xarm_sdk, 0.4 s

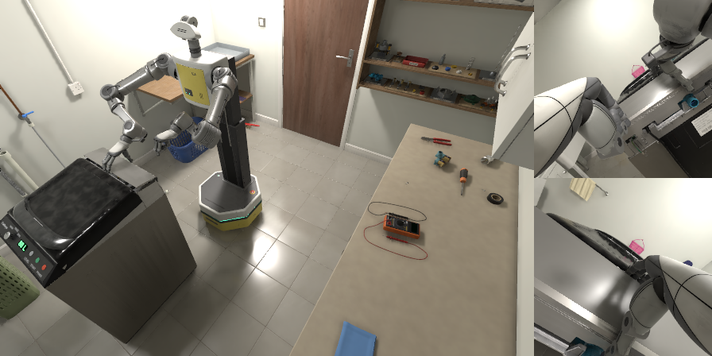R 672 -110 969, 33 3 -95, 94 3 33, 104, tips 7 -22 126, 25 121 129, 6 119 130, -12 120 127. L 511 53 1027, 50 -4 -86, -86 8 -50, 0, tips 23 -48 87, 19 -52 135, 6 -47 81, -10 -44 72. Base. Camera 1112 1207 1928, -58 -42 -70, -56 83 -3
right.set_servo_cartesian([671.8, -110.2, 968.8, 161.0, -0.9, 91.8])
right.set_gripper_position(850)
right.move_thumb(7.5, -21.8, 126.5)
right.move_index(24.7, 121.4, 128.8)
right.move_middle(6.4, 118.9, 129.6)
right.move_ring(-11.6, 119.6, 127.1)
left.set_servo_cartesian([511.1, 53.2, 1026.5, -149.8, 0.3, -95.2])
left.set_gripper_position(0)
left.move_thumb(22.5, -47.8, 86.8)
left.move_index(19.0, -51.9, 134.6)
left.move_middle(6.3, -46.8, 80.7)
left.move_ring(-10.4, -43.7, 71.8)
base.move(0.0, 0.0, 0.0)

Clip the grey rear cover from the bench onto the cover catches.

right.set_servo_cartesian([667.7, -114.9, 997.0, 160.7, -0.9, 92.2])
right.move_thumb(8.5, -14.3, 127.5)
right.move_index(24.8, 122.5, 127.2)
right.move_middle(7.3, 121.7, 127.2)
right.move_ring(-11.5, 120.4, 126.7)
left.set_servo_cartesian([510.9, 53.2, 1026.6, -149.8, 0.3, -95.2])
left.move_thumb(22.7, -47.9, 86.9)
left.move_index(18.7, -52.7, 135.1)
left.move_middle(6.1, -46.7, 79.8)
left.move_ring(-10.6, -43.0, 72.3)
base.move(0.0, -0.1, 0.0)
